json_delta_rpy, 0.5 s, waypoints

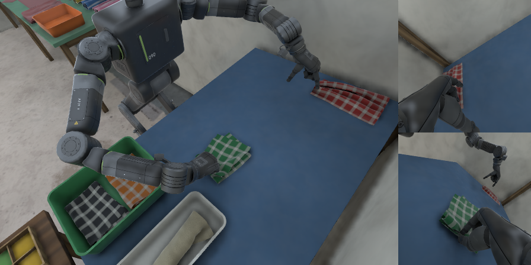R 481 -202 20, 0 17 -98, 0 98 17, 0, tips 15 37 125, 17 52 126, 6 45 64, -10 43 57, -22 41 52. L 569 313 107, 0 0 -100, -99 -17 0, 69, tips 15 11 123, 15 -104 124, 7 -43 74, -10 -40 66, -22 -39 60. Base. Camera 778 -454 740, -48 39 -79, 74 66 -12

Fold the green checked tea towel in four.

{"right": {"position": {"x": -0.3, "y": 6.9, "z": 21.6}, "thumb": {"thumb_x": 1.1, "thumb_y": 11.2, "thumb_z": -3.4}, "index": {"index_x": 1.5, "index_y": -9.8, "index_z": -3.6}, "middle": {"middle_x": 0.0, "middle_y": 0.0, "middle_z": -0.1}, "ring": {"ring_x": -0.1, "ring_y": 0.2, "ring_z": -0.4}, "little": {"little_x": 0.5, "little_y": -0.8, "little_z": 0.4}}, "left": {"position": {"x": 0.1, "y": 0.8, "z": -0.3}, "thumb": {"thumb_x": 0.0, "thumb_y": 0.1, "thumb_z": 0.0}, "index": {"index_x": 0.1, "index_y": -0.2, "index_z": -0.1}, "middle": {"middle_x": 0.0, "middle_y": 0.0, "middle_z": 0.1}, "ring": {"ring_x": -0.2, "ring_y": -0.2, "ring_z": 0.0}, "little": {"little_x": 0.9, "little_y": 0.2, "little_z": 0.3}}, "base": {"forward": 0.0, "left": -0.1, "turn_left": 0.0}}
